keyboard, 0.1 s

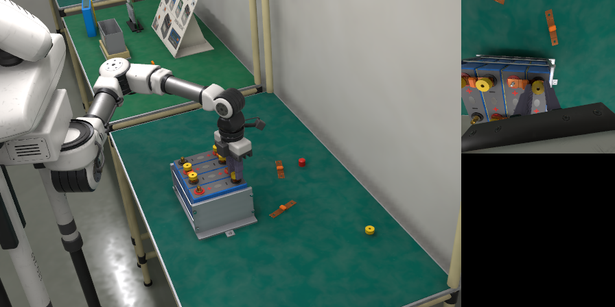R -72 1004 1364, -1 100 0, 60 0 -80, 23. Base. Camera 1160, -5 57 82, 100 8 0

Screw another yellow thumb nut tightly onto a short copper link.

> e12 x10
